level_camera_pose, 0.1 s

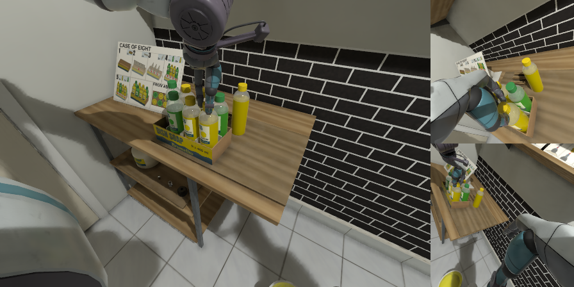R 377 108 115, 0 100 0, 1 0 100, 119, tips 21 -14 152, 30 130 154, 6 130 155. L -23 232 442, -1 100 0, 21 1 -98, 24, tips 21 -34 153, 30 -82 155, 6 -75 154. Base. Camera 451, 0 65 76, 100 0 0
R594527279500600500501500600119t500500500i500500500m500500500 L494558361499600500521501402024t500500500i500500500m500500500 B500500500

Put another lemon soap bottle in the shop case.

L494555361499600500521501402024t500500499i500499500m500499500
